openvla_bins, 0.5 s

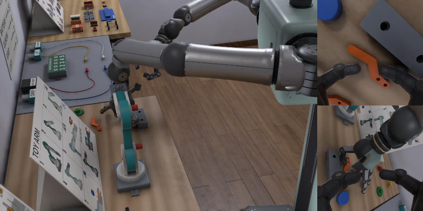R -66 -120 1526, -47 75 -47, -66 -65 -37, 27, tips 0 -23 129, 23 99 132, 0 21 131, -23 103 129. L -123 64 1553, 4 76 64, 73 42 -54, 27, tips 0 23 129, 23 -102 129, 0 -22 131, -23 -103 129. Base. Camera 876, -4 -85 -53

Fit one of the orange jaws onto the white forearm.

99 117 160 171 168 82 55 128 128 128 128 128 128 128 128 128 128 128 128 128 129 129 128 128 128 55 128 128 128 128 128 128 128 128 128 128 128 128 128 128 128
